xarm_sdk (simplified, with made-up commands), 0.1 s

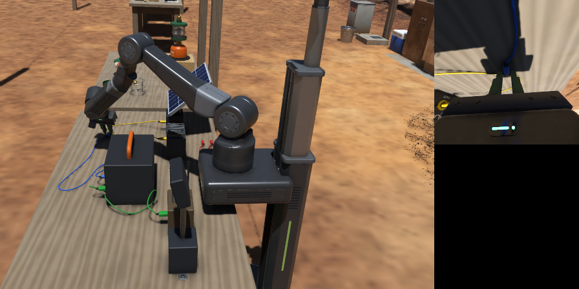R 553 -509 31, -12 -45 -88, 97 -25 0, 18. Base. Camera 305 1272 864, -13 -88 -45, -99 11 6
arm.set_servo_cartesian([553.3, -509.1, 30.9, -179.9, 27.9, 75.5])
arm.set_gripper_position(143)
base.move(0.0, 0.0, 0.0)

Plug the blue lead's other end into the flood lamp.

arm.set_servo_cartesian([553.7, -509.2, 20.8, -179.9, 27.9, 75.1])
arm.set_gripper_position(137)
